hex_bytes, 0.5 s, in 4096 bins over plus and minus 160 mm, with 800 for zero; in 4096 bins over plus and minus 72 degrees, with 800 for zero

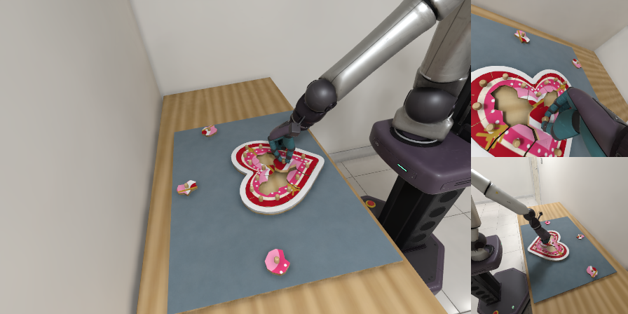R 95 503 569, 10 99 -7, -82 13 55, 1, tips 15 34 125, 16 57 126, 7 44 65, -10 42 57, -22 41 52. Base. Camera 561, -7 64 76, 99 11 0

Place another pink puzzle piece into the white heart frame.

7FF8038728337F883AFEE800800800800800800800800800800800800800800800800800800
